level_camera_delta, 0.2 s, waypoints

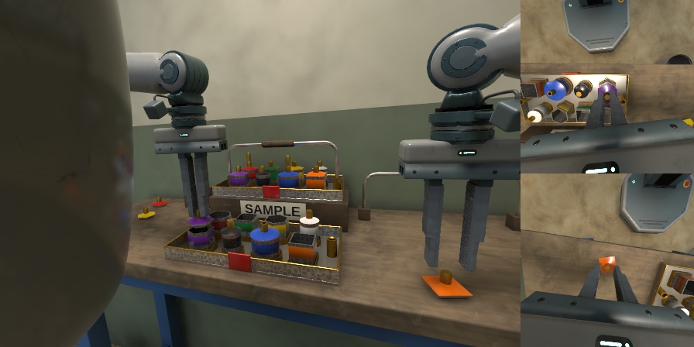R 254 201 315, 0 100 0, -94 0 34, 31. L -136 162 471, -1 100 0, -98 -1 19, 12. Camera 256, -1 20 98, 100 6 0

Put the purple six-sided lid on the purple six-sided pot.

R500509500 L500508499500501499488
